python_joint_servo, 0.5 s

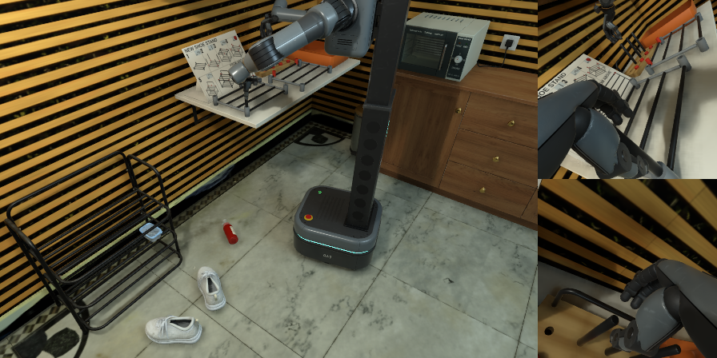R joints 22 50 -13 75 26 -61 44, 646 -545 1007, 6 -4 -100, 83 -56 7, 40, tips 17 19 123, 26 75 124, 6 75 124, -15 75 121. L joints 46 64 -76 111 96 -15 -37, 502 70 927, 11 -29 -95, -32 89 -32, 60, tips 17 -9 124, 27 -85 125, 6 -85 125, -16 -85 121. Torso joints 784. Base. Camera -220 1557 1642, 31 -74 -60, -93 -37 -2
right.servo_j([0.392, 0.878, -0.220, 1.312, 0.446, -1.057, 0.765])
right.gripper.move(0.040)
right.move_thumb(0.017, 0.019, 0.123)
right.move_index(0.026, 0.075, 0.124)
right.move_middle(0.006, 0.075, 0.124)
right.move_ring(-0.015, 0.075, 0.121)
left.servo_j([0.801, 1.111, -1.319, 1.929, 1.683, -0.264, -0.644])
left.gripper.move(0.060)
left.move_thumb(0.017, -0.009, 0.124)
left.move_index(0.027, -0.085, 0.125)
left.move_middle(0.006, -0.085, 0.125)
left.move_ring(-0.016, -0.085, 0.121)
torso.move(0.784)
base.move(0.000, 0.000, 0.000)

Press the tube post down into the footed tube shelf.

right.servo_j([0.414, 0.871, -0.232, 1.287, 0.446, -1.056, 0.759])
right.move_thumb(0.016, 0.018, 0.123)
left.servo_j([0.771, 1.069, -1.304, 1.866, 1.744, -0.287, -0.728])
left.move_thumb(0.017, -0.008, 0.124)
left.move_ring(-0.016, -0.086, 0.121)
torso.move(0.782)
